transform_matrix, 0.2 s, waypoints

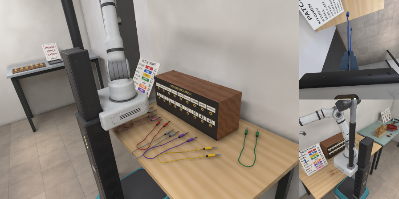R 318 508 495, 8 29 -95, -96 28 1, 3. Base. Camera -394 -961 682, 49 76 -43, 80 -59 -11
matrix: -0.274 -0.959 0.079 0.318 -0.913 0.285 0.291 0.508 -0.302 0.007 -0.953 0.495; gripper: 0.003
base: 0.000 0.000 0.000

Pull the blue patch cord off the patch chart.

matrix: -0.246 -0.968 0.055 0.276 -0.933 0.251 0.259 0.507 -0.265 0.013 -0.964 0.495; gripper: 0.000
